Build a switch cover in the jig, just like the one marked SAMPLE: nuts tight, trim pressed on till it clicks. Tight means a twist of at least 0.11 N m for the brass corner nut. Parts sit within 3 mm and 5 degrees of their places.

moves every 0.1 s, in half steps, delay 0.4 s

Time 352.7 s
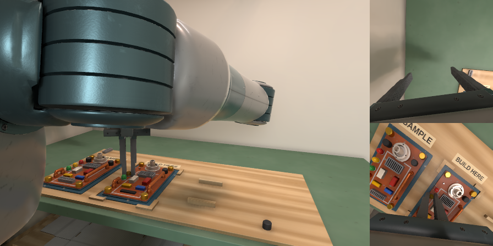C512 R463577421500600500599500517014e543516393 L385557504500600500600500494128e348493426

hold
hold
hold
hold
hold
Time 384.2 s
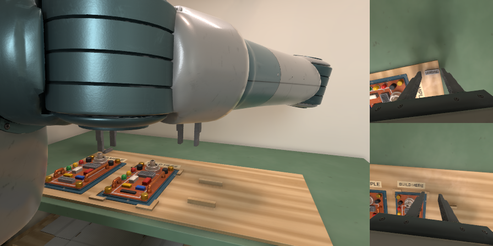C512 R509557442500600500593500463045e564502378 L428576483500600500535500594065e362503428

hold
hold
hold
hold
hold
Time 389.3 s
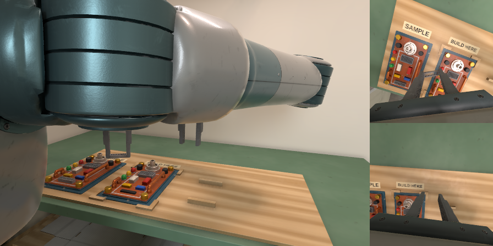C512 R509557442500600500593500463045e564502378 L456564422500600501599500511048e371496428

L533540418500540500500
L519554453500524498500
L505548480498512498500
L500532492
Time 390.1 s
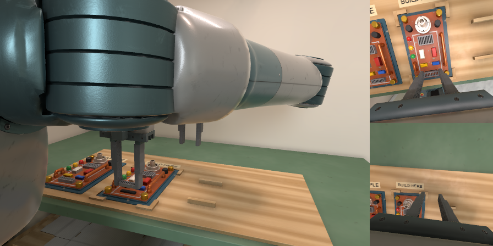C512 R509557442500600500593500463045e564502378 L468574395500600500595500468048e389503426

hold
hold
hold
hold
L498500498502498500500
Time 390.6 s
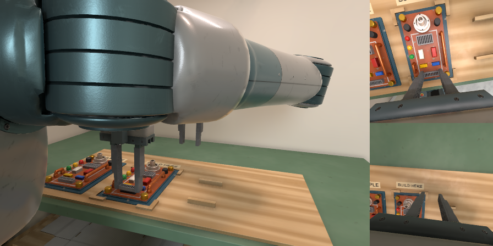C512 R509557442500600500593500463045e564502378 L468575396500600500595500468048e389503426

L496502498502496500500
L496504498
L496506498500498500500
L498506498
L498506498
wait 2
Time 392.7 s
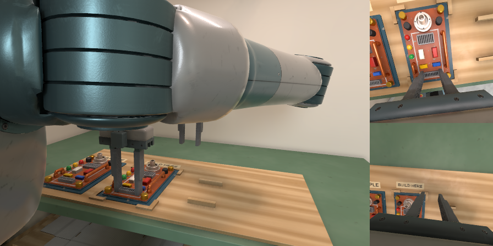C512 R509558442500600500593500463045e564502378 L468577396501600500595499470048e389505426

hold
hold
hold
hold
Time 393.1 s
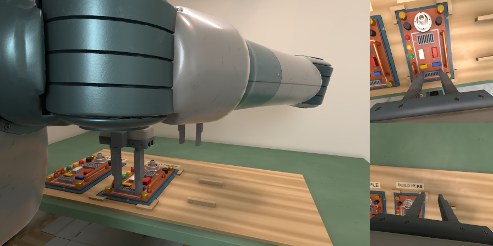C512 R509557442500600500593500463045e564502378 L468577396500600500595499470048e389505426

L496500498
L496504498
hold
L498500498500500502515
L498500498500500502506
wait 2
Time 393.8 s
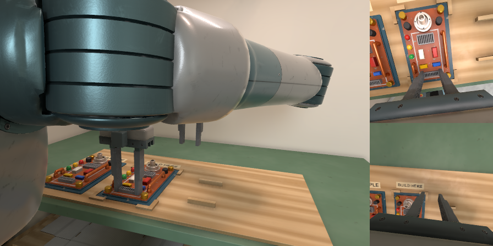C512 R509557442500600500593500463045e564502378 L468577396501600500595499470048e389505426

L498496498
L498482498
L496462500
L488434509
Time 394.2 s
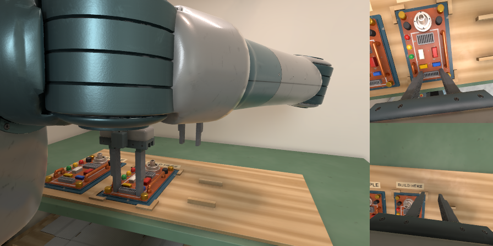C512 R509557442500600500593500463045e564502378 L468577395500600500595500470054e389505426

L479416521
L459426545
L438452566500500500506
L421478585
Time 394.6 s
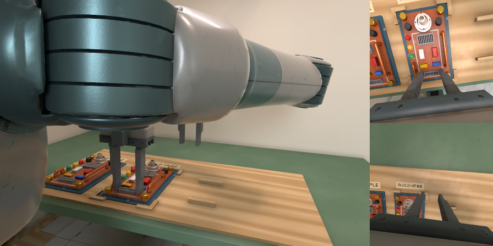C512 R509557442500600500593500463045e564502378 L468574396500600500595500470054e389501426

L415490591
L415496593
L417498591
L417498591e406494496
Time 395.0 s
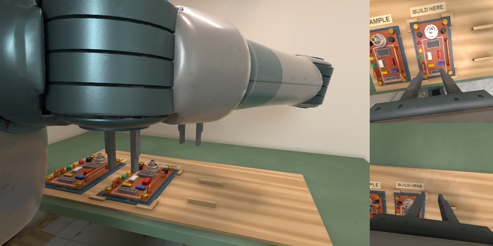C512 R509557442500600500593500463045e564502378 L461563404500600500595500470060e377495428

L417498589e413494493
L428498578e427496492
L443496559e450502495
L462500538
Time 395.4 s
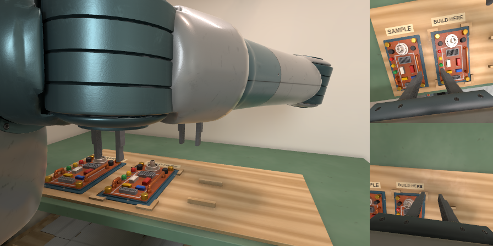C512 R509557442500600500593500463045e564502378 L447562420500600500595500470060e360495428

L475498523
L487500513
hold
hold
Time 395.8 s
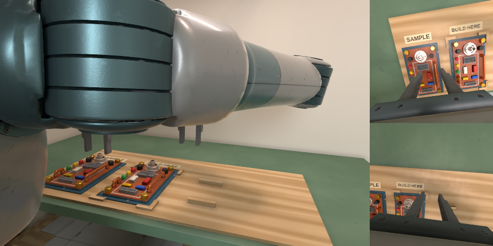C512 R509557442500600500593500463045e564501378 L435562432500600500595500470060e350495427

hold
L498498498
hold
hold
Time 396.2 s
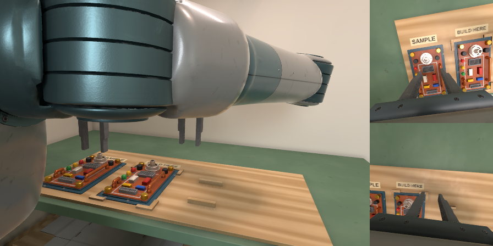C512 R509558442500600500593500463045e564501378 L433562435500600500595500470060e348495426

hold
hold
hold
hold
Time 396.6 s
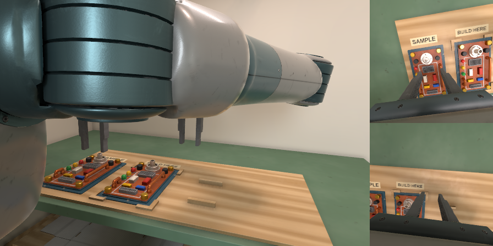C512 R509557442500600500593500463045e564501378 L433562435500600500595500470060e348495426

hold
hold
hold
hold
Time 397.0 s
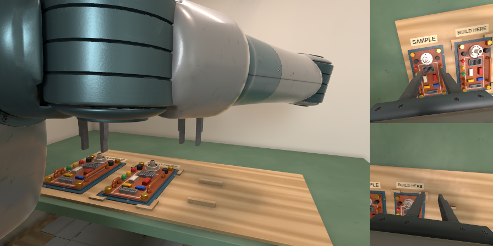C512 R509557442500600500593500463045e564501378 L433562435500600500595500470060e348495426

done
